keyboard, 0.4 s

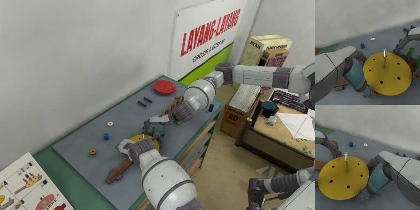R 32 816 731, -18 95 -23, -73 3 68, 108, tips 27 -5 154, 34 117 157, 9 130 155. L -59 814 609, 19 95 25, 85 -3 -53, 109, tips 16 6 153, 30 -128 153, 9 -117 154. Base. Camera 1677, 4 63 78, 100 -7 0

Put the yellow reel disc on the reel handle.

R> d5 w6 z4 thumb -5 -4 -1 index 0 13 -4 L> a5 s4 z10 thumb 4 7 -1 index 3 -4 0 middle 0 -13 0
